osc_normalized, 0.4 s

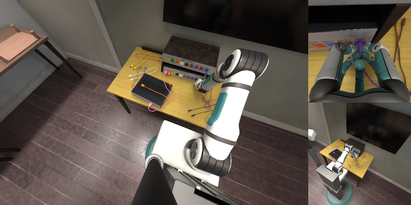R 709 23 812, 72 -2 -69, -58 -57 -59, 20, tips 0 -22 146, 21 -7 147, 10 6 144, 12 -17 93, -2 -4 140. Base. Camera 1 209 1637, 39 16 -91, 37 -93 0

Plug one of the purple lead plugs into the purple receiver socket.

[-0.006, 0.000, 0.002, 0.000, 0.000, 0.000, 0.78, 0.000, 0.000, 0.000, 0.000, 0.000, 0.000, -0.006, 0.009, 0.002, 0.000, 0.000, 0.000, -0.019, 0.002, 0.012, -0.002, 0.000, 0.000]
